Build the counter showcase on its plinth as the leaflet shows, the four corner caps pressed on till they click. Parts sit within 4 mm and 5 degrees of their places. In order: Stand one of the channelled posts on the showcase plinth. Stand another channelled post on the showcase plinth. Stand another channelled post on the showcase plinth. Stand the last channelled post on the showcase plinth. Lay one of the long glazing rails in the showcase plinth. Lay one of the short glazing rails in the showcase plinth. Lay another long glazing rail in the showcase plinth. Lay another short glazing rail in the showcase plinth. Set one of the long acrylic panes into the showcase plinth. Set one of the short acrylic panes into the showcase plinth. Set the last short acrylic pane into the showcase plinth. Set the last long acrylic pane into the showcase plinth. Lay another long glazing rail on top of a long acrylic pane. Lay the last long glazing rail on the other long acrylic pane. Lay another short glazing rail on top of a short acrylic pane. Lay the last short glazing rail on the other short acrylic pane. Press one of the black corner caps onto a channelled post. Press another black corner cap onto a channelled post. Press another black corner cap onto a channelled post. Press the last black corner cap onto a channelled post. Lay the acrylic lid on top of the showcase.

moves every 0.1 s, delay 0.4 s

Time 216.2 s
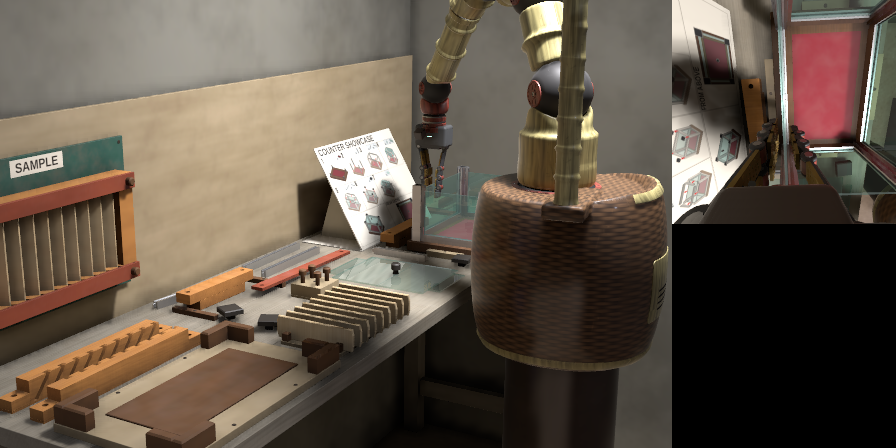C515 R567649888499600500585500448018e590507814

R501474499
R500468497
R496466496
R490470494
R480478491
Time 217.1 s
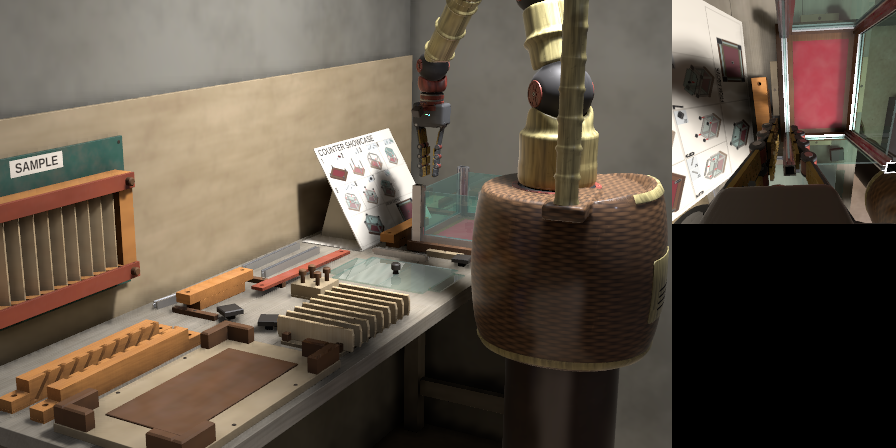C515 R563633886499600500585501448018e590498807

R450499475503500499508
R450502475503500500500
R450503475503500500504
R451505475503500500500
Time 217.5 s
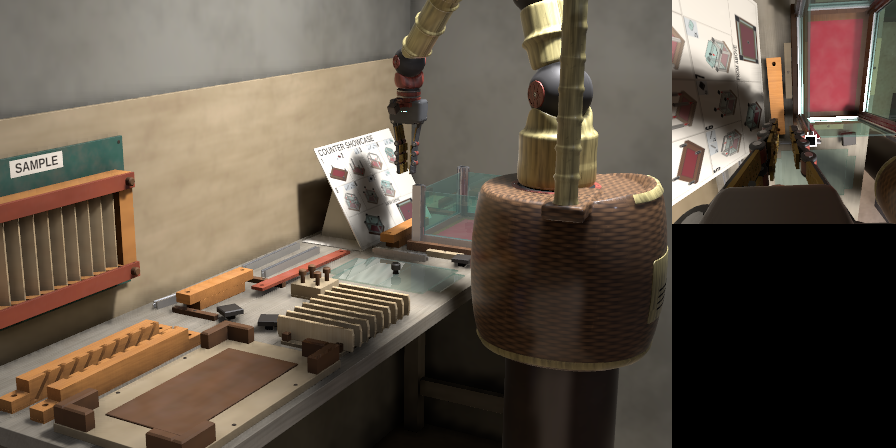C515 R542631878501600503585501448021e581496802

R450506475504500500500
R451508474504500500500
R451508474504500500504
R452510474504500500500
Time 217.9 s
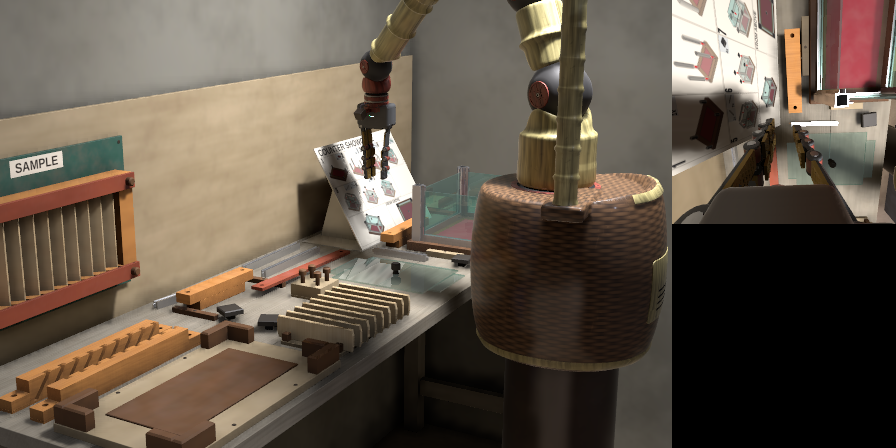C515 R521633868502600508585502448028e570498796

R452511474504500500500
R453514474504500500500
R453515474504500500500
R454518474504500500500
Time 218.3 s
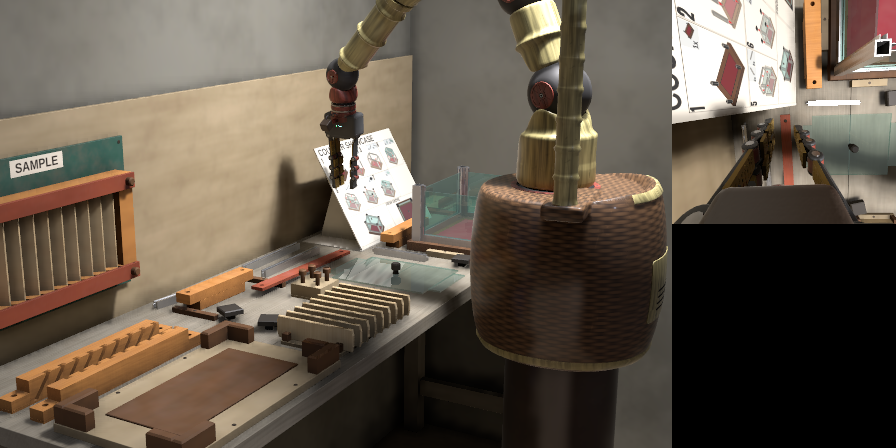C515 R503637859503599513585504448032e558502791

R455519475504500500500
R457522476503500500500
R458524476503500500500
R461529477503500500500
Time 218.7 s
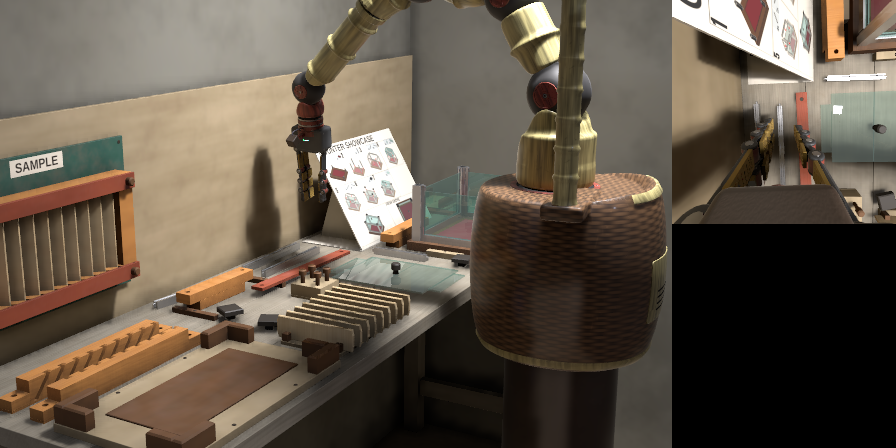C515 R483644849505598518585506448032e546510786

R463531479504499500500
R470530483503499500500
R477528486502500500500
R486521492502500501500
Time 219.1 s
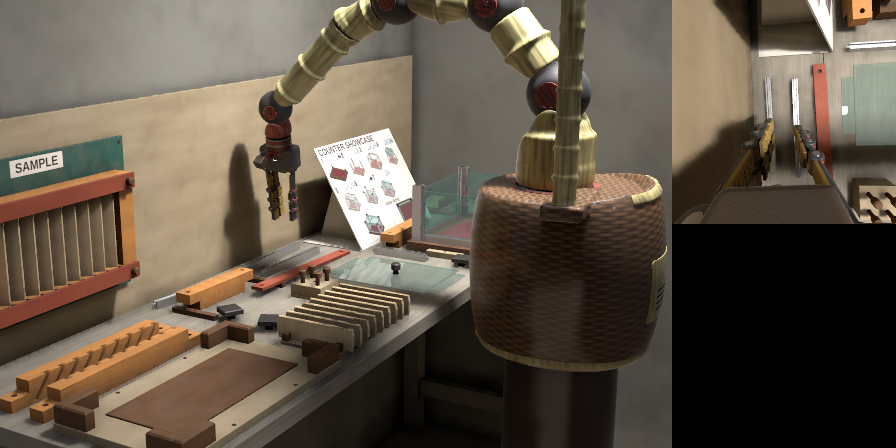C515 R465655840506597523585507448032e533522781

R493513496
R499504499
hold
R502499500
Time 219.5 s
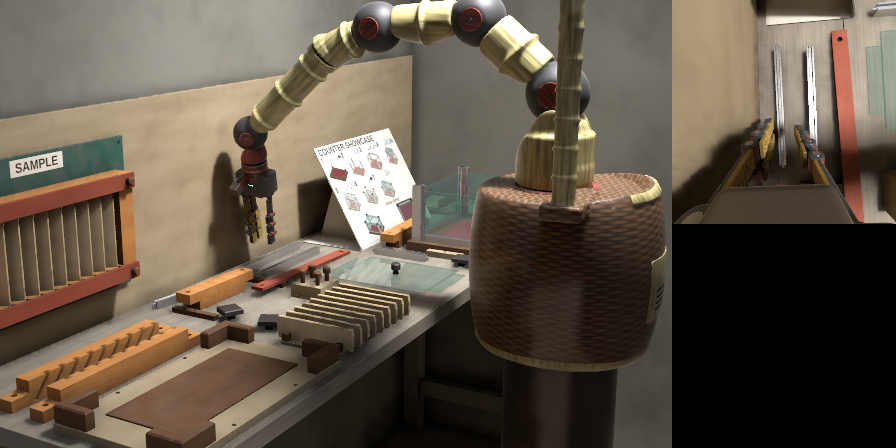C515 R454667834507596526585507448032e525535778

hold
hold
hold
R503498501
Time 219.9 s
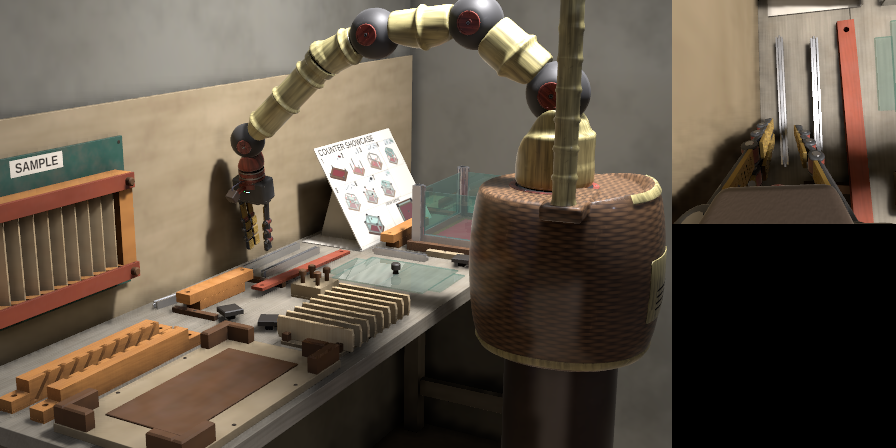C515 R453669833506596527585509449032e524536778

hold
R503498501
hold
hold
